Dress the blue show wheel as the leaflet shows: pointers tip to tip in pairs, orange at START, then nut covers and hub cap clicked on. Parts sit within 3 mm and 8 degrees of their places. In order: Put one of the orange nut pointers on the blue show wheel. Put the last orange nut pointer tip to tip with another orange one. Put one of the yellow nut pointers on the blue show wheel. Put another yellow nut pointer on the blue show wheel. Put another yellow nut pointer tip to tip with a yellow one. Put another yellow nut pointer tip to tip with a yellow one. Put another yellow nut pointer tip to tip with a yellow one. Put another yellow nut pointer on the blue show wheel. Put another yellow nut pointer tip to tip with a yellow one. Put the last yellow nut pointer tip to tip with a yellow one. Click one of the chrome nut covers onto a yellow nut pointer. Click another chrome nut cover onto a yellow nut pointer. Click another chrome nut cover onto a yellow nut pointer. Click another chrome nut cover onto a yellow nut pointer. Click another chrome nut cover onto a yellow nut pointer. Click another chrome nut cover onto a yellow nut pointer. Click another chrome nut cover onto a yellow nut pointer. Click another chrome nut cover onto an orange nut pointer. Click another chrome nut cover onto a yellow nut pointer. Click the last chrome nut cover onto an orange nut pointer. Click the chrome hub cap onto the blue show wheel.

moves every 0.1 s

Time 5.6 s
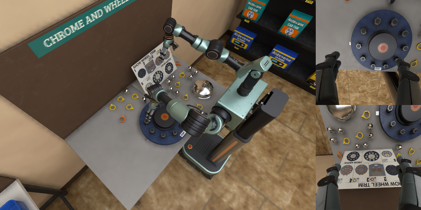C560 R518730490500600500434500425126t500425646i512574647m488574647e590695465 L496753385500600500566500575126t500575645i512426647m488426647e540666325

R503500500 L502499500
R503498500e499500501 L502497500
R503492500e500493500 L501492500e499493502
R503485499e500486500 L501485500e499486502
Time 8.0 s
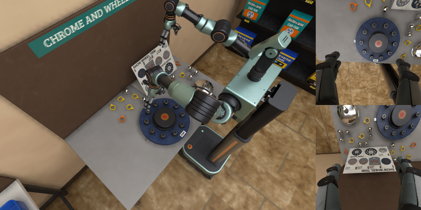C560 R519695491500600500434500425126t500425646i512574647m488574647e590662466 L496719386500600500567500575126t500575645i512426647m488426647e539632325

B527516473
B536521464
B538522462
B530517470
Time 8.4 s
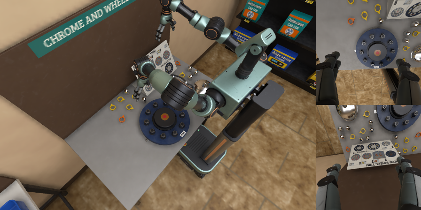C560 R511697507501600500426500432126t500425646i512574647m488574647e582662473 L478720405501600500574500568126t500575645i512426647m488426647e519632338

B518510482
hold
hold
hold
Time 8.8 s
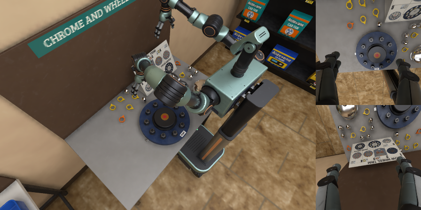C560 R513694509500600500425500434126t500425646i512574647m488574647e580661475 L479719407500600500575500566126t500575645i512426647m488426647e513632341

hold
hold
hold
hold
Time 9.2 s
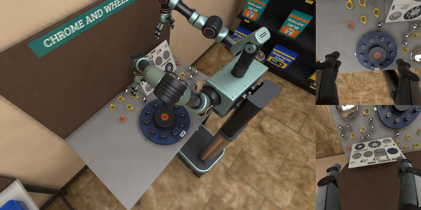C560 R511697510501600500425500434126t500425646i512574647m488574647e580662475 L476720408501600500575500566126t500575645i512426647m488426647e513632343

hold
hold
L504498498
R503501499
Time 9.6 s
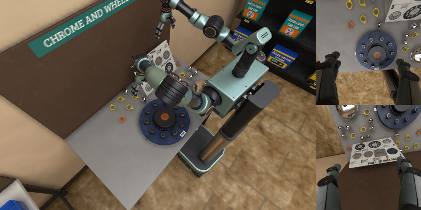C560 R513695508500600500425500434126t500425646i512574647m488574647e580662475 L478719407500600500575500566126t500575645i512426647m488426647e513632342

L500501504501499499500
L502502506503497498500
L505502508506495497500
L507502511508494496500
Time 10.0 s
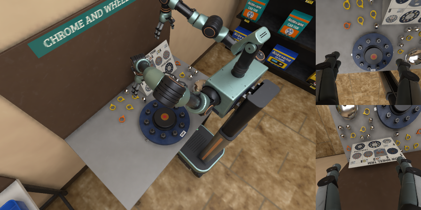C560 R512696509500600500425500434126t500425646i512574647m488574647e580662475 L478721411504600506571493570126t500575645i512426647m488426647e512633341

L508502514510492495500
L508502517512490493500
L508502521514488491500
L507501524516485490500
